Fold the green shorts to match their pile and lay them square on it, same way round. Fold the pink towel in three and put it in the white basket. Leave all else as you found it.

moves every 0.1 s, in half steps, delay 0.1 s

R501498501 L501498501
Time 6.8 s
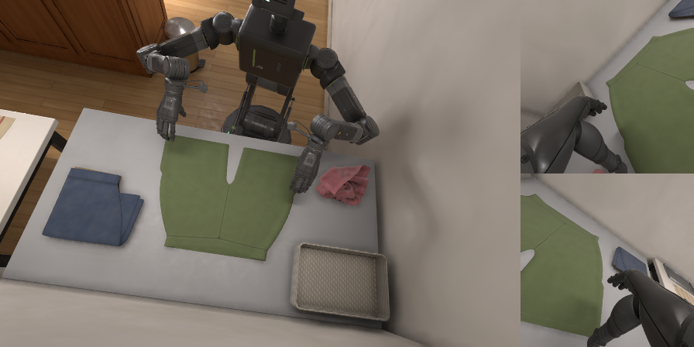C568 R445720379500600500468500405096t515488623i521606624m504606625r487607622l472604602e412713456 L561719334500600500532500595096t515512623i521394624m504394625r487393622l472396602e632711384

B500498501
B501492502
B502483504
B504474506
B505466508
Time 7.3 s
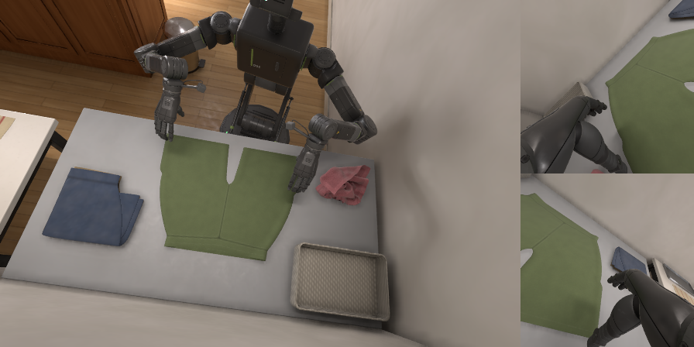C568 R442719379500600500469500405096t515488623i521606624m504606625r487607622l472604602e409713455 L558720335500600500531500595096t515512623i521394624m504394625r487393622l472396602e629711385

B506459509
B507453511
B508447513
B508442514
R497498503 B509438514
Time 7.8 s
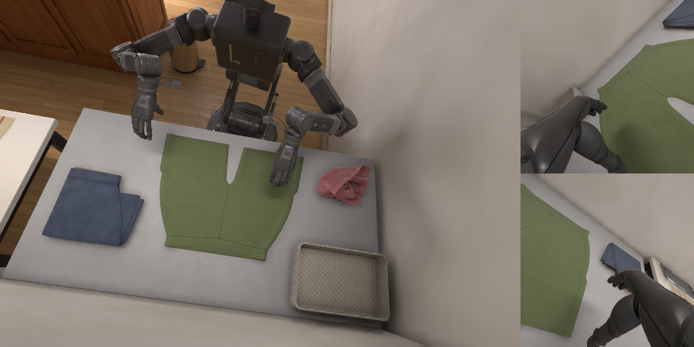C568 R421720379500600500473500404096t515488623i521606624m504606625r487607622l472604602e387713454 L539720340500600500527500596096t515512623i521394624m504394625r487393622l472396602e609711392

B510434515
B510432516
L499498501 B510431517
B510431517
B510432516
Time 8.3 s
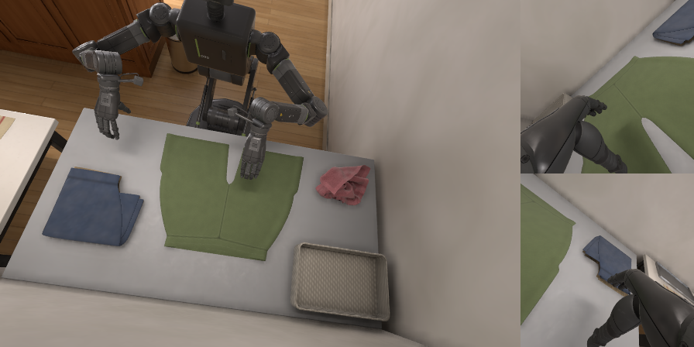C568 R388720378500600500479500402096t515488623i521606624m504606625r487607622l472604602e346713450 L508719347500600500520500598096t515512623i521394624m504394625r487393622l472396602e573711404

B510435515
B509436515
B508441514
B508446513
B507452512
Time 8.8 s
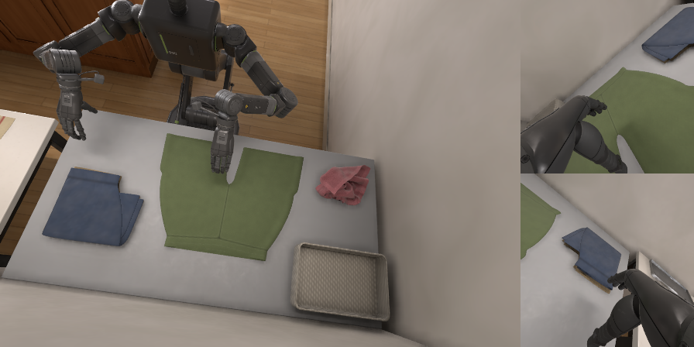C568 R362720376500600500484500401096t515488623i521606624m504606625r487607622l472604602e320713446 L484719350500600500516500599096t515512623i521394624m504394625r487393622l472396602e549711410

B506459510
B505466508
B504473506
B503481504
B501490502
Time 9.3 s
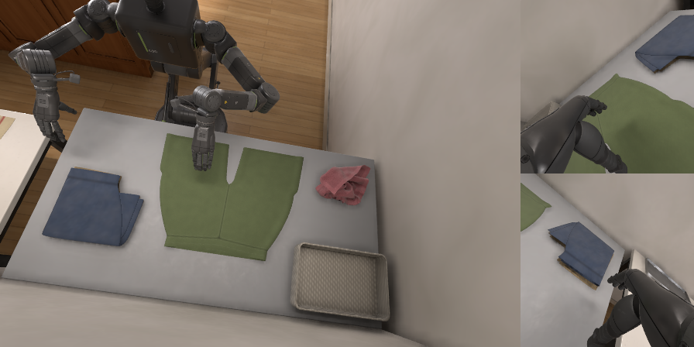C568 R346720373500600500488500401096t515488623i521606624m504606625r487607622l472604602e299713441 L468719352500600500512500599096t515512623i521394624m504394625r487393622l472396602e529711415

hold
hold
hold
hold
hold
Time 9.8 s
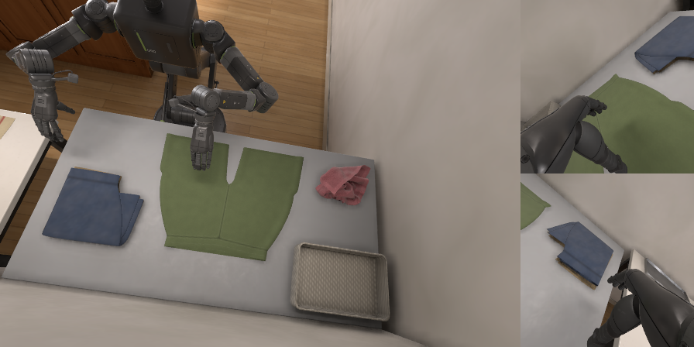C568 R346719373500600500488500401096t515488623i521606624m504606625r487607622l472604602e298713441 L469720352500600500512500599096t515512623i521394624m504394625r487393622l472396602e528711415

R497500494t500505501i500495501m500495500r500495500l500497502 L488498511500506500500t500495501i500505501m500505500r500505500l500503502
R499500487500502500500t500510501i500490501m500489500r500490500l500492504 L477500523500514500500t500490501i500510501m500511500r500511500l500508504
R498502477500504500500t500511501i500487501m500488500r500488500l500491504 L463504536500524500500t500489501i500512501m500512500r500512500l500509504
R495504470500506500500t500513500i500488500m500488500r500488500l501492504 L452506545500530500500t500487500i500512500m500512500r500512500l501508504
R493506466t500512500i500489500m500488500r500488500l501494503 L445506549500532500500t500488500i500511500m500512500r500512500l501506503
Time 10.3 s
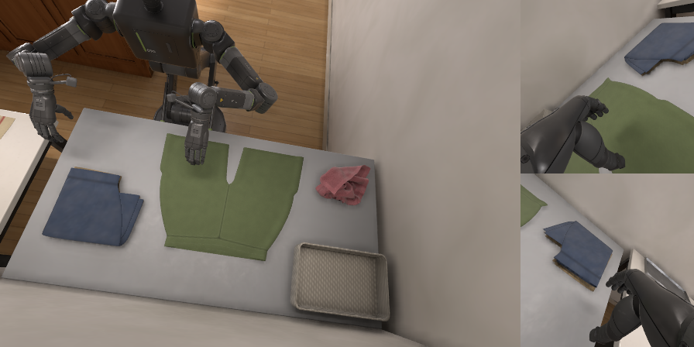C568 R345720370500600501486501401080t515499624i521593626m504595625r488595622l472596606e299713440 L463720357500600500524500597080t515501624i521407626m504406625r488405622l472404606e528711415

R495506467499504501500t500512500i500489500m500488500r500488500l500490502 L443504551500534500500t500488500i500511500m500512500r500512500l500510502
R495506467499506501500t500511500i500490500m500489500r500489500 L446504551500534500500t500494500i500506500r500507500
R496506466499506499500t500510500i500496500m500498500r500495500l500493500 L446504551500534500500t500489500i500504500m500502500r500505500l500507500
R496506466499506499500t500499500i500499500m500499500l500499500 L446506551501534501500t500499500m500502500r500502500l500501500
R493504466499506501500t500501500i500498500m500497500r500498500l500496500 L445506549501534501500t500497500i500504500m500504500r500504500l500504500
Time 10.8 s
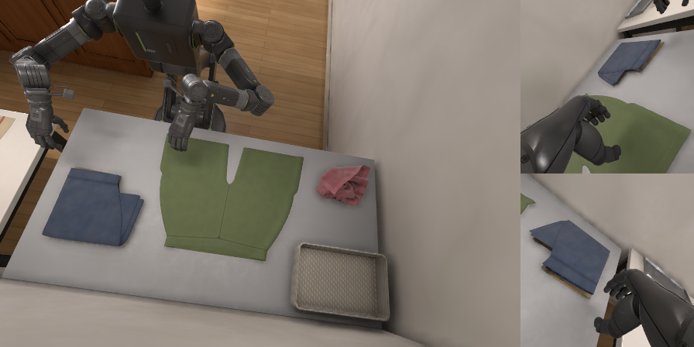C568 R344723360501600501481501402049t515516625i521579626m504581625r488580622l472583609e303713435 L447722370500600500553500585051t515484625i521419626m504418625r488419622l472417609e524714412

R495504467499504501500t501511498i500492499m500495499 L445506549500534500500t500491498i500507499m500504499
R493504466500504500500t500501500i500498500m500498500l500498500 L445506549500534500500t501475495i500513498m500507499
R495506467500506500500t500498500i500501500l500499500 L446506551500534500500t500498500i500502500m500501500
R495506467499506501500 L446506551501534501500t500510502i500496501
R495506467497506500500 L445506549501532501500
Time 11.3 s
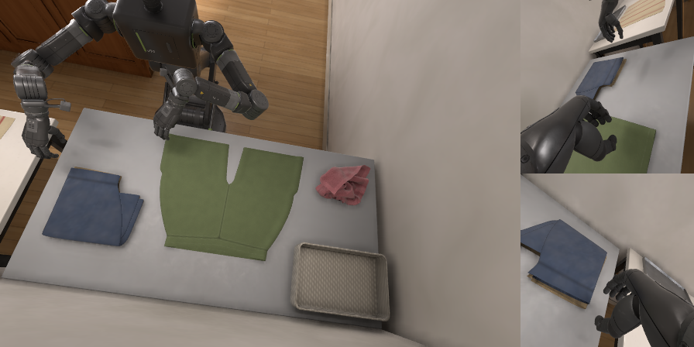C568 R342724351500600500476500403045t515517624i521577625m504578625r488578622l472580609e307712431 L433724382501600500576500565038t515477624i521426625m504424625r488422622l472420609e517717408

R496504466499506499500 L445506549500532500500i500497500
R495504464500506500500 L446504551499534501500t500502500
R496504466499504501500 L446504551499534501500
R495506467499504501500e522502480 L446506551500534500500
R495506467500506500500 L445506549500534500500
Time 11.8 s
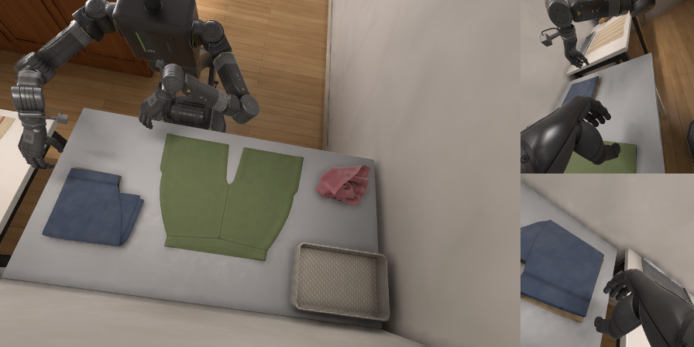C568 R341726342500600500473500404046t515516624i521577625m504578625r488578622l472580609e310711427 L420726393500600500590500543046t515484625i521423625m504423625r488422622l472420609e510719405

R495506467500506500500 L446506548501534501500
R496504466499506501500 L446506551501534501500
R496504466499506501500 L446506551500532500500
R496504466 L446506551500532500500
R495504467499504499500 L448504549500534500500
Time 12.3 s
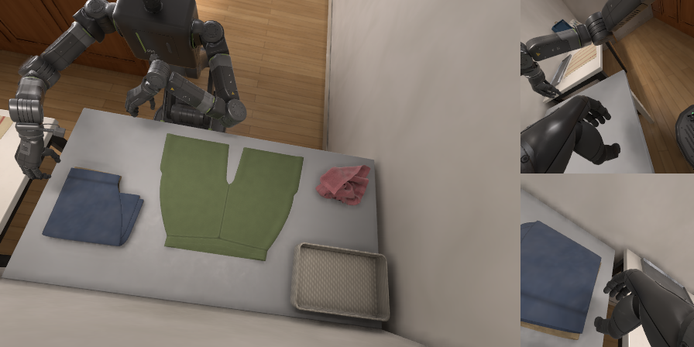C568 R340728332500600501468501405046t515516624i521577625m504578625r488578622l472580609e317710422 L405728406500600500599500512046t515484625i521423625m504423625r488422622l472420609e494721399

R495504467497506500500 L446504551500534500500
R495506467499506501500 L446506548500532500500
R498506467500506500500 L448506549501532501500
R497502473500504500500 L458504540500528503500
R498500480 L469502531500520503500
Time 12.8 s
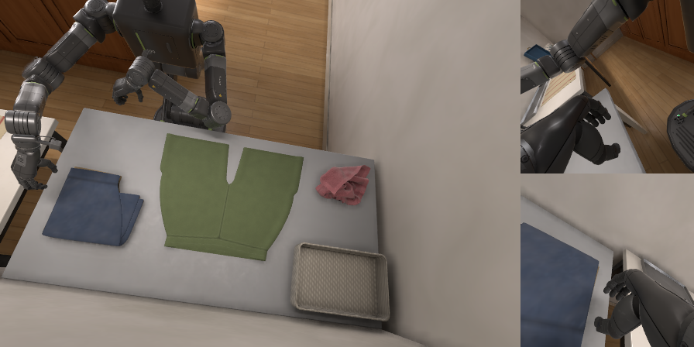C568 R339730324501600500464501407046t515516624i521577625m504578625r488578622l472580609e322708418 L392730417501600500599499486046t515484625i521423625m504423625r488422622l472420609e481722397

R500498492499502501500 L485500516500510500500
R501498499 L497498508500504500500
L501498501
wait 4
R504494502 L505496503
R505494503
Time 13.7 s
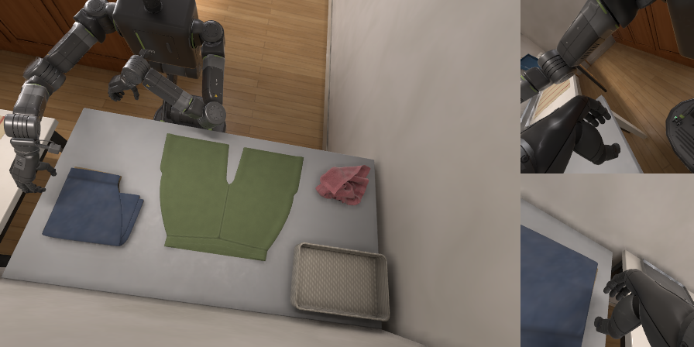C568 R338731322500600500463500407046t515516624i521577625m504578625r488578622l472580609e324707417 L389730419500600500598500479046t515484625i521423625m504423625r488422622l472420609e476722397

hold
hold
hold
B501500503
B504499512
B509497526
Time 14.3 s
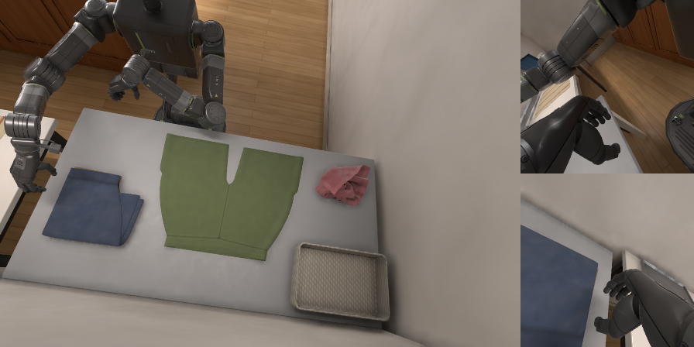C568 R339730322500600500463500407046t515516624i521577625m504578625r488578622l472580609e325707416 L390730419500600500598500479046t515484625i521423625m504423625r488422622l472420609e477722397

B514496540
B519495551
B522495560
B525494568
B526494573
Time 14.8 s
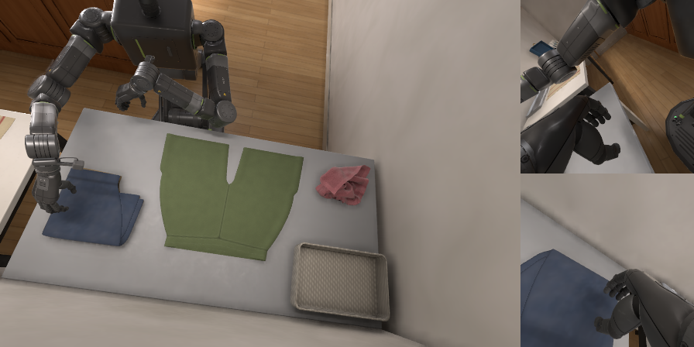C568 R369730301500600500480500402046t515516624i521577625m504578625r488578622l472580609e340707387 L401730406500600500600500498046t515484625i521423625m504423625r488422622l472420609e493722400

B527493575
B526494574
B525494571
B524494565
B521494558
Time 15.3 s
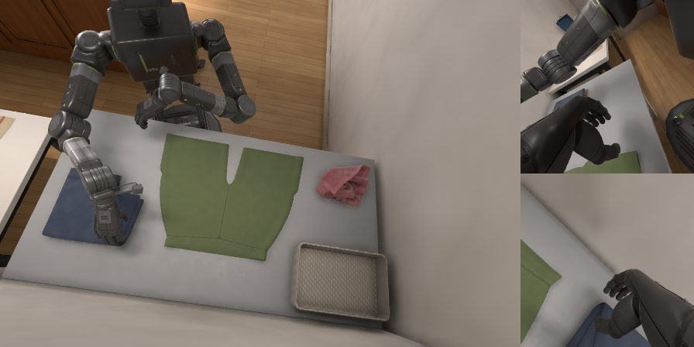C568 R415730281500600500506500400046t515516624i521577625m504578625r488578622l472580609e362707361 L420730391500600500597500523046t515484625i521423625m504423625r488422622l472420609e508722408

B517496549
B513497538
B509498523
B504499510
hold
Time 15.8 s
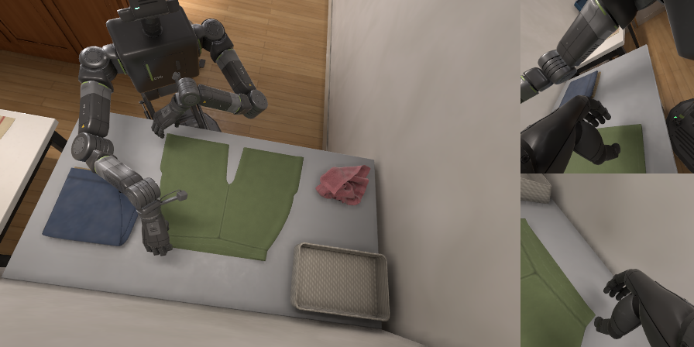C568 R449730275500600500522500403046t515516624i521577625m504578625r488578622l472580609e383707344 L435730384500600500592500539046t515484625i521423625m504423625r488422622l472420609e519722415

hold
hold
hold
hold
hold
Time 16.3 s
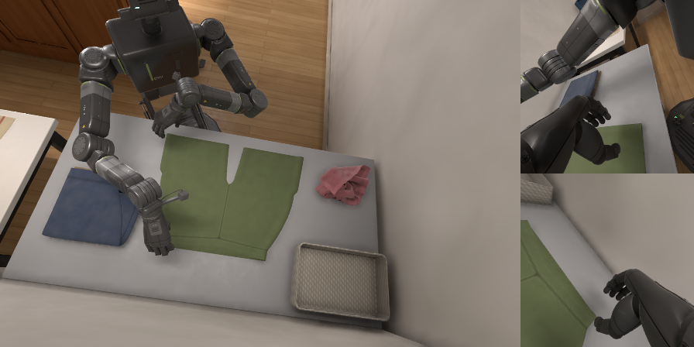C568 R448730275500600500522500403046t515516624i521577625m504578625r488578622l472580609e383707345 L435730384500600500592500539046t515484625i521423625m504423625r488422622l472420609e519722415

R500496503
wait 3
R500506506 L500506503
R497516508500502500500 L498516504
R494528514500504500500 L497530503
R492536515500506500500 L497538503
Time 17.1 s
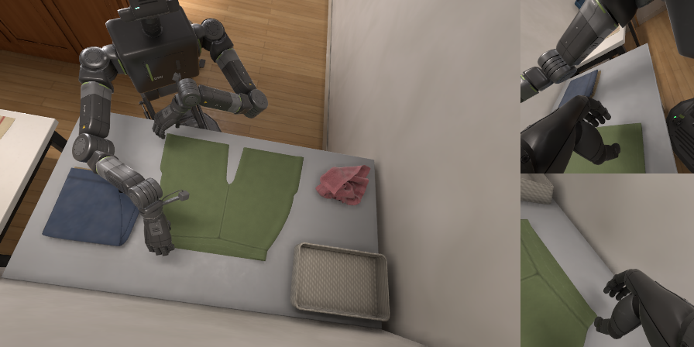C568 R448732276500600500522500402046t515516624i521577625m504578625r488578622l472580609e381709345 L434732384500600500592500539046t515484625i521423625m504423625r488422622l472420609e519724416

R492542515500508500500 L497542503500502500500
R494544514500508500500 L498542504
R495542512500506500500 L498544504
R497540511500506500500 L498544504
R497542508500506500500 L499542501500502500500
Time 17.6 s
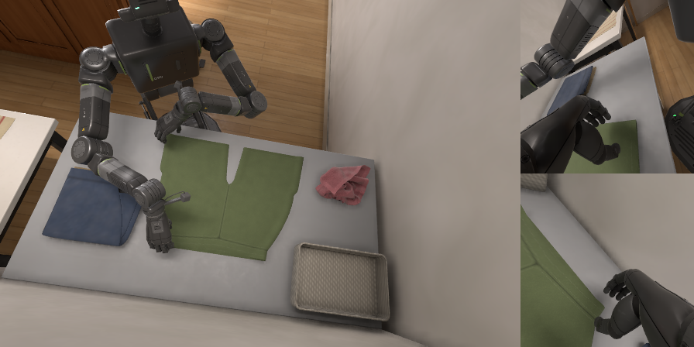C568 R446744279500600500516500401046t515516624i521577625m504578625r488578622l472580609e377715346 L433744384500600500592500538046t515484625i521423625m504423625r488422622l472420609e519731420

R498542507499506501500 L500544503
R500544503 L500542503
R501540501500502500500 L500542503
R500534503 L501534501
R500524503 L500526503
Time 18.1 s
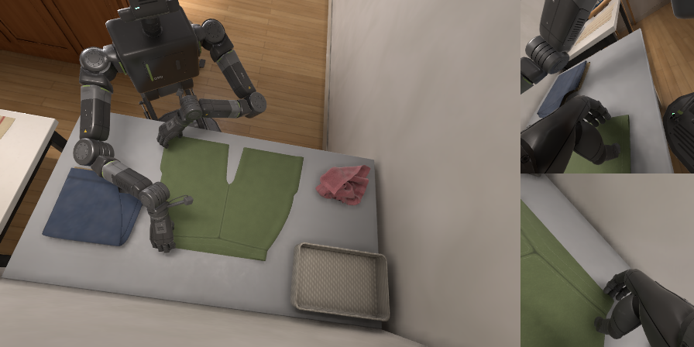C568 R446754279500600500512500401046t515516624i521577625m504578625r488578622l472580609e377719347 L433754384500600500593500537046t515484625i521423625m504423625r488422622l472420609e520736423

R500512503 L500512503
hold
L501502501
hold
Lt500499500
Rt500505500i500495500m500495500r500495500l500494500 Lt500495500i500505500m500504500r500505500l500506500
hold
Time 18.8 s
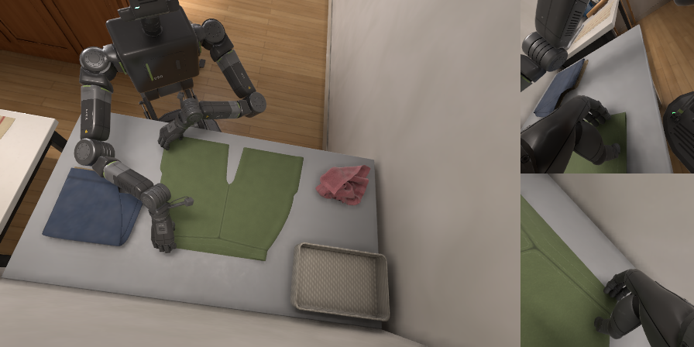C568 R446757279500600499512499401046t515516624i521577625m504578625r488578622l472580609e377721347 L433757384500600500593500537046t515484624i521423625m504423625r488422622l472420609e520738425

Ri500495500m500495500r500495500l500495500 Lt500495500i500505500m500504500r500505500l500506500
Rt500504500i500495500m500495500r500495500l500495500 Lt500495500i500505500m500504500r500505500l500505500
Rt500504500i500495500r500495500l500495500 Lt500495500m500504500r500505500l500505500
Rt500504500i500495500m500496500r500495500l500495500 Lt500494500i500505500m500504501r500505500l500505500
Rt500505500i500495500m500496500r500495500l500495500 Li500505500m500504500r500505500l500505500
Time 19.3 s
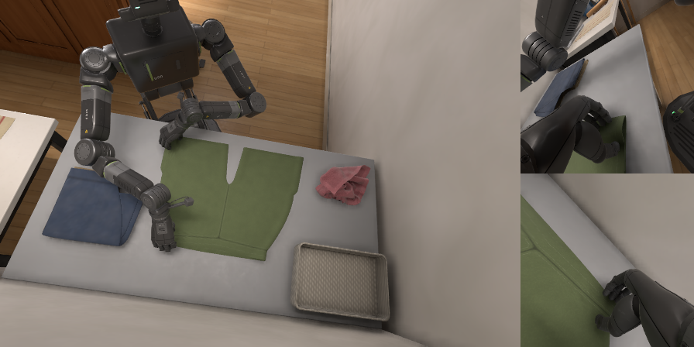C568 R446757279500600499512499401035t515520624i521570625m504570625r488569622l472571609e377721347 L433757384500600500593500537036t515480625i521430625m504429625r488431622l472429609e520737425

Rt500505500i500494500m500496500r500495500l500495500 Lt500493499i500505500m500505500r500505500l500505500
Rt500506500i500494500m500496501r500495500l500495500 Lt500493500i500505500m500505500r500505500l500505500
Rt500506500i500494500m500496501r500495500l501495500 Li500505500m500505500r500505500l500505500
Rt500506500i500493500m500495500r500494500l501495500 Lt501494500i500505500m500505500r500505500l500505500
Rt500506500i500493500m500494500r500494500l500495500 Lt501492499i500506500m500505500r500505500l500505500
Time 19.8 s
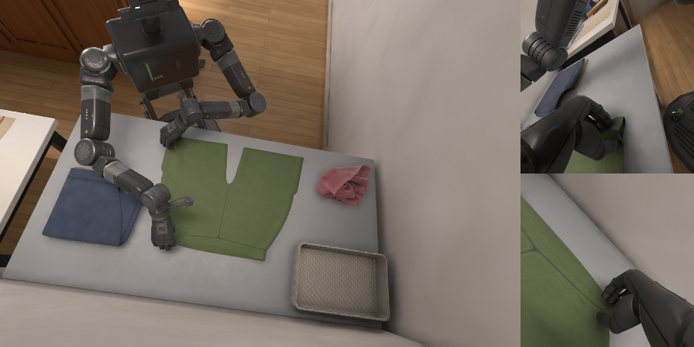C568 R446757279500600499512499401021t515527625i521563626m504563626r488561622l472562609e377721347 L433757384500600500593500537023t514475625i521438626m504436625r488439622l472438609e520737425

Rt500507499i500492499m500494499r500494500l500495500 Lt501492499i500506500m500505500r500505500l501505500
Rt500508499i500492499m500494500r500494500l500495500 Lt501492500i500506500m500505500r500505500l501505500
Rt499508499i500492499m500495500r500494500l500495500 Lt501494500i500507500m500505500r500506500l500505500
Rt499502499i500493499m500495500r500494500l500495500 Lt501493500i500507500m500505500r500506500l500505500
Ri500493498m500494499r500495499l500495500 Lt501492499i500508498m500506500r500506500l500505500
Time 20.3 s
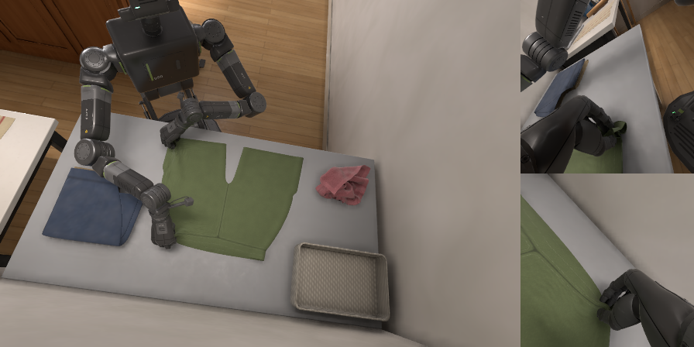C568 R446757279500600499512499401008t516532625i521553626m504555626r488551622l472554609e377721347 L433757384500600500593500537008t514467625i521446626m504443626r488447622l472446609e520737425

Ri500494499m500495500l500496500 Lt501491499m500506499r500505499l500504500
Rm500495500 Lt501497499m500506499
Rm500495500 Lm500506500
Rt501518495i499494497m500497498 Lt501495499i500502500m500504500r500501500
Rt503533488i498486494m501494496 Lt503479493i499509496m501504497
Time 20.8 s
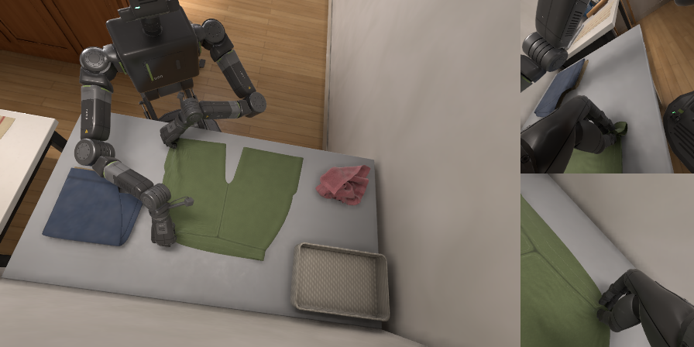C568 R446757279500600499512499401004t516529625i522548625m504548625r487547621l472549609e377721347 L433757384500600500593500537002t514467625i521450625m503449626r487452622l472451609e520737425

Rt505543479i497480490m501492494 Lt505464485i498516493m501507495
Ri498479489 Lt507454476i497522489m501511493
Ri500477488m500490494 Li497523488
Rt504539479i498477488
hold
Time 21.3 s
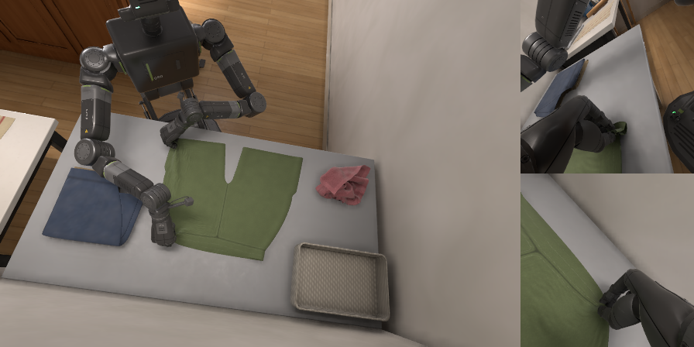C568 R446757279500600500512500401000t517535624i521550625m504548624r487547621l472549609e377721347 L433757384500600500593500537000t514463625i521450626m501449625r487453622l472451609e520737425

Rt504539479m502490495 Lt507457476i497524487m504512494
Ri497476487
Lm502513493
Rm500489494
hold
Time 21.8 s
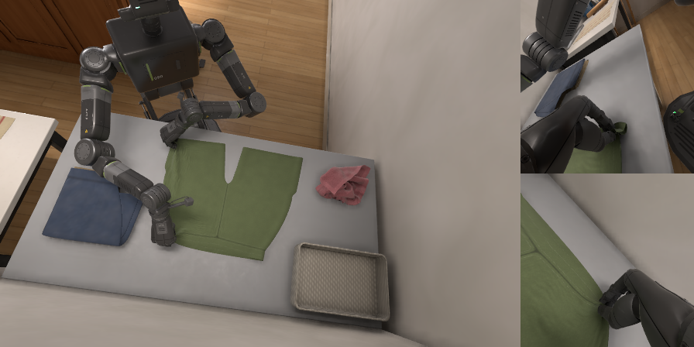C568 R446757279500600500512500401000t518536624i522550626m505548625r487547621l472549609e377721347 L433757384500600500593500537000t515463625i522450626m508448626r487453622l472451609e520737425

R500502503 L501502504
R501498501e507506502 L503492503
R503490503 L507482502
R505482503i496475487 L511466501
R505472503t502537480 L517454501
R508468503 L518450500
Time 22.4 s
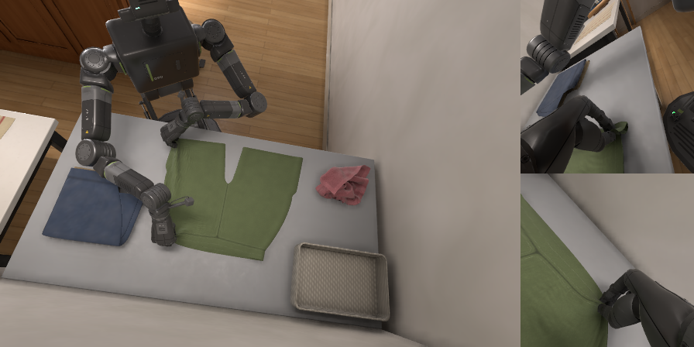C568 R446755279500600500512500401000t519538623i522551626m506547625r488547621l472549609e378721347 L435754384500600500593500537000t515463625i522450626m509448626r487453622l472451609e521736424

R508470503 L521452500
R507474502 L523454498
R507476502 L524454497
R508474500 L526454496
R510474502 L527456497
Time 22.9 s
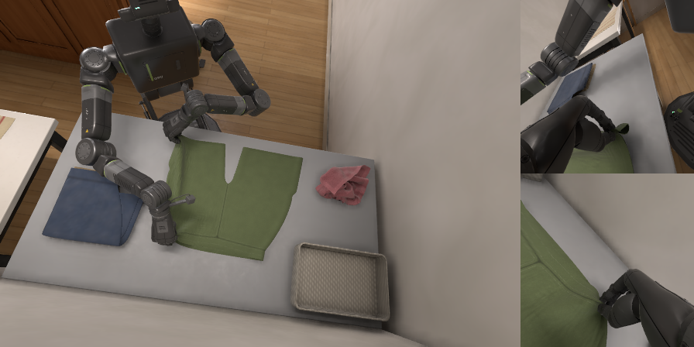C568 R448749279500600500512500401000t519538623i522552626m506548625r488547621l472549609e379717346 L440742383500600500593500537000t514462625i522450626m509447626r487453622l472451609e524729423

R510476502 L527456497
R510476502 L527458497
R508478500 L528458499
R508478500 L531458496
R510478502 L531458496
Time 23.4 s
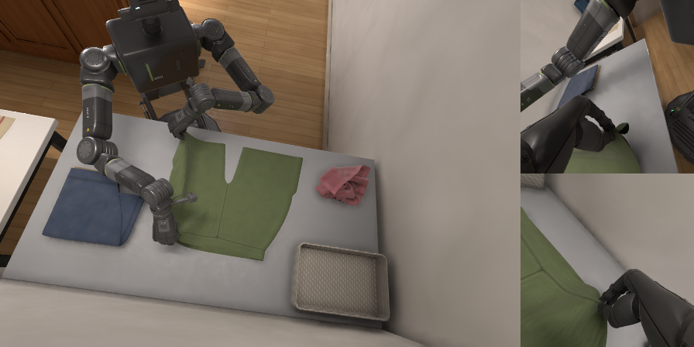C568 R450744279500600500512500401000t519539623i522552626m506548625r487547621l472549609e382714346 L447731382500600500593500537000t514462625i522450626m509447626r487453622l472451609e527723422

R510478502 L533460495
R510480502 L534460496
R510482502 L536460498
R511482501 L537460496
R511482501 L539462495
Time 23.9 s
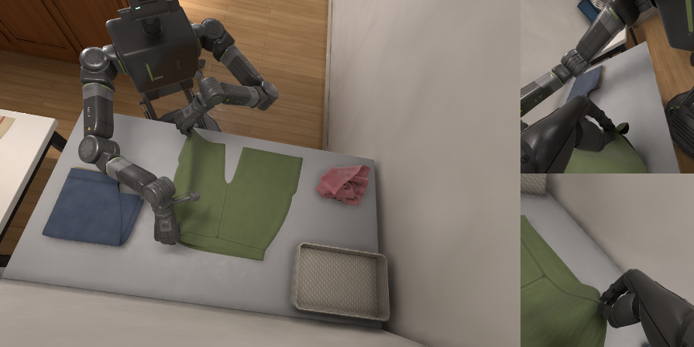C568 R453739279500600500512500401000t519539623i522552626m506548625r487547621l472549609e385711346 L455721381500600500593500537000t514462625i522450626m509447626r487453622l472451609e530717424

R511482501 L539464495
R510484502 L537466496
R508486500 L533472498
R506490500 L523478498
L511488501
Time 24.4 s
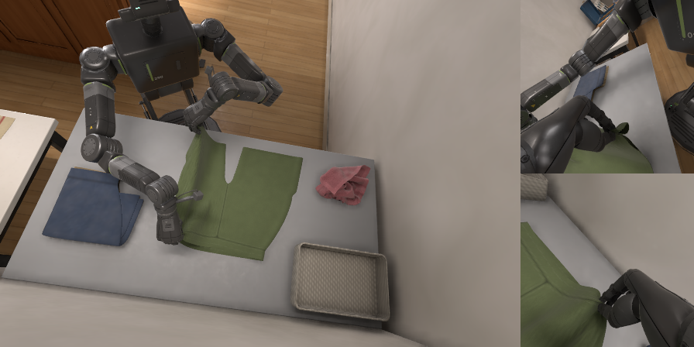C568 R456736279500600500512500401000t519539623i522552626m506548625r487547621l472549609e388708346 L465713379500600500593500537000t514462625i522450626m509447626r487453622l472451609e534712426

hold
hold
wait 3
R497498503 L499498501
hold
hold
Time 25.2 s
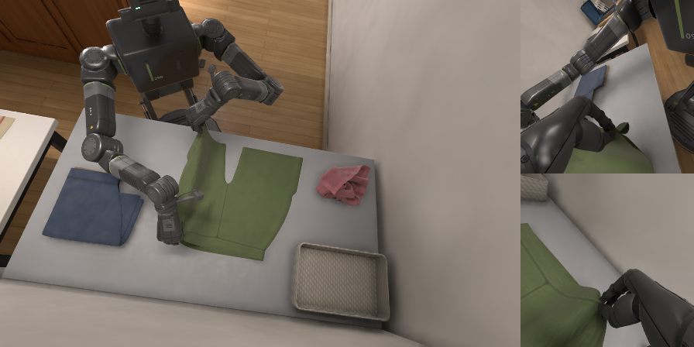C568 R456735279500600500512500401000t519539623i522552626m506548625r488547621l472549609e389708346 L466712379500600500593500537000t514462625i522450626m509447626r487453622l472451609e534711426

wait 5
B501501500
B505507500
B512518500
B521529499
R513498502500500503500 B528538499
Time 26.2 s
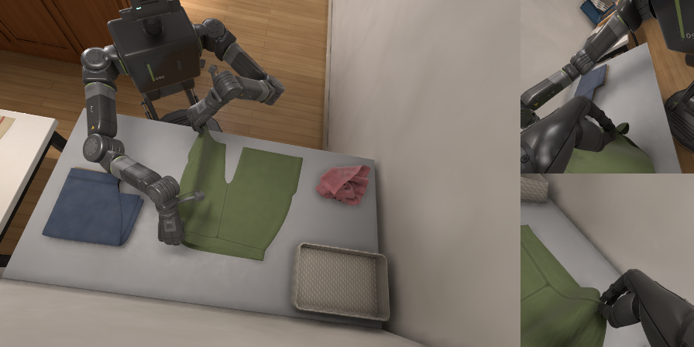C568 R458735278501600500512500401000t519539623i522552626m506547625r487547621l472549609e393708345 L469712378501600500593499537000t514462625i522450626m509447626r487453622l472451609e538711425

L507500502 B532545500
B535550500
B536551499
B535549499
L497498503 B531544500
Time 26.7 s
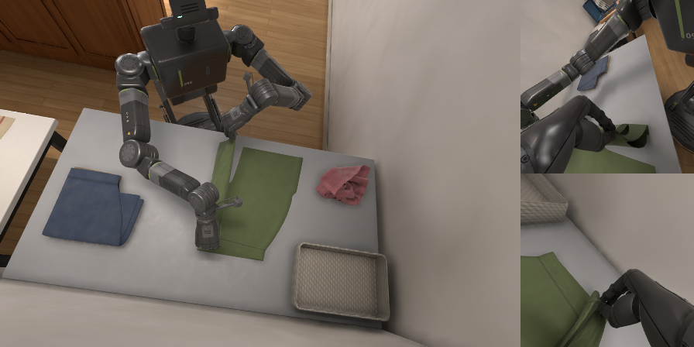C568 R489735274499600500512500401000t519539623i522552626m506547625r487547621l472549609e422708341 L500712374500600500593500537000t514462625i522450626m509447626r487453622l472451609e567711421

B527538500
R494496503 B521529500
B514519499
B506509500
hold
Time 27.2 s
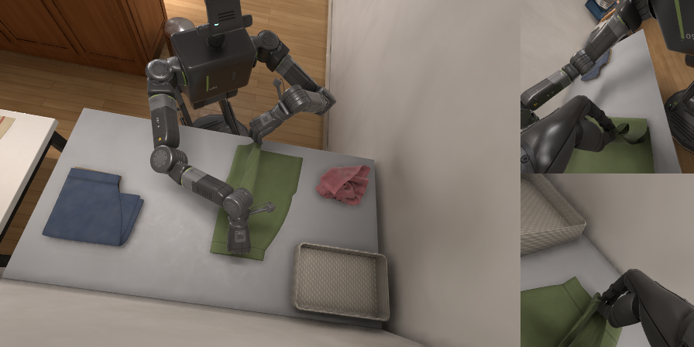C568 R512735271499600500512500401000t519539623i522552626m506547625r487547621l472549609e444708338 L523712371500600500593500537000t514462625i522450626m509447626r487453622l472451609e590711417

hold
hold
hold
hold
hold
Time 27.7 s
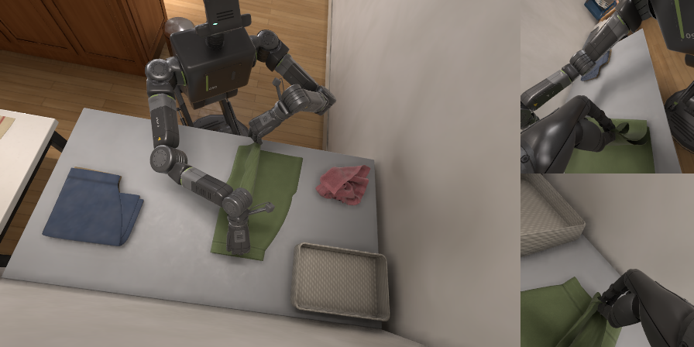C568 R511735271500600500512500401000t519539623i522552626m506547625r487547621l472549609e445708338 L522712371500600500593500537000t514462625i522450626m509447626r487453622l472451609e590711418

hold
hold
hold
hold
hold
